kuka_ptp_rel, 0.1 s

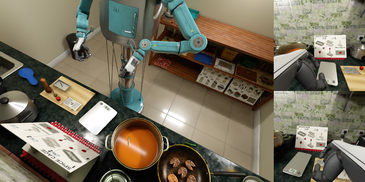R joints -5 30 -25 131 9 -61 73, 377 -123 1157, 19 59 -79, 95 -31 0, 11, tips 17 29 106, 18 65 108, 6 43 75. L joints 41 56 -82 131 -1 -58 124, 377 120 1158, 19 -59 -79, -95 -31 0, 11, tips 18 -28 106, 18 -65 107, 6 -43 74. Torso joints 601. Base. Camera 945 417 1841, -58 -18 -80, -40 91 9

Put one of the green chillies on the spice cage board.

R: PTP_REL {A1 -0.30, A2 -0.63, A3 0.55, A4 0.01, A5 0.12, A6 -0.09, A7 -0.84}
R: GRIP(10.9)
L: PTP_REL {A1 -2.01, A2 -0.25, A3 2.32, A4 0.02, A5 0.28, A6 0.00, A7 -1.48}
SET_torso({t1 -9.6})
